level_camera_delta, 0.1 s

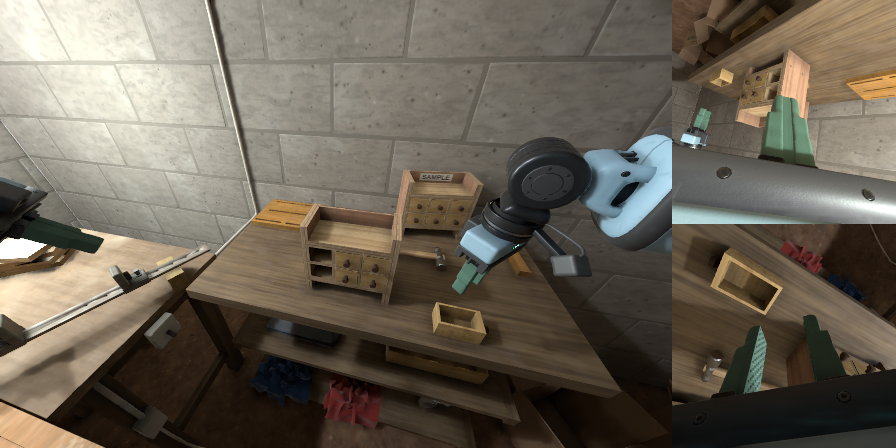R 236 309 271, -6 100 7, -86 -2 -50, 35. L -380 221 268, 65 71 27, -38 0 92, 0. Base. Head -1 35. Camera 1327, 0 57 82, 100 0 0

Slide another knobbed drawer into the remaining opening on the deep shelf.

R532515496504482504500 L500501500500500500500 B500500500
